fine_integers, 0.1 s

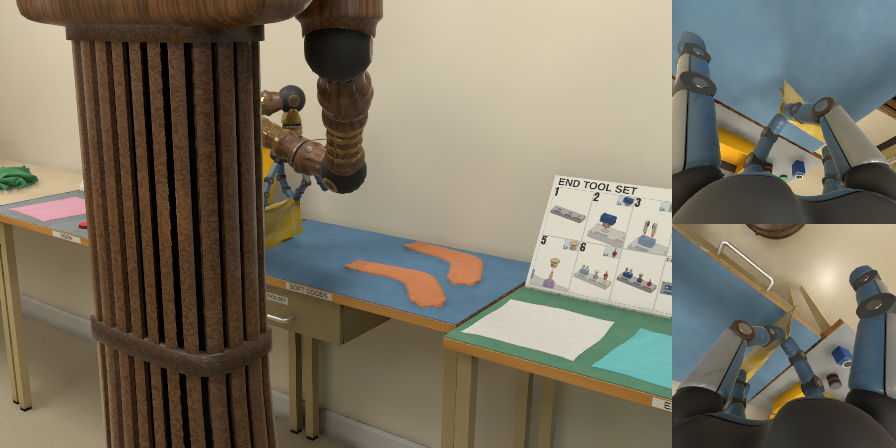R 380 359 287, 1 1 -100, 14 99 1, 0, tips 0 -13 176, 116 0 177, 0 7 175, -115 0 177. L 650 354 287, 1 0 -100, -14 -99 0, 0, tips 0 11 176, 128 0 172, -1 -8 174, -116 0 177. Base. Camera -1061 -1095 795, 77 58 -26, 60 -80 0
37972,35894,28735,2172,31293,88,23,0,-1323,17594,11584,2,17704,4,660,17459,-11541,15,17710,64999,35401,28652,31337,-2177,192,30,0,1144,17551,12816,0,17167,-95,-846,17413,-11605,45,17668,0,0,0

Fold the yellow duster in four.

36654,36399,30123,2277,31360,-8,0,0,-489,17116,11653,1,17632,-4,-660,16596,-11628,10,17718,63708,35794,30052,31328,-2233,-14,0,0,254,17019,12978,0,17047,6,345,16673,-11649,45,17690,20,13,3
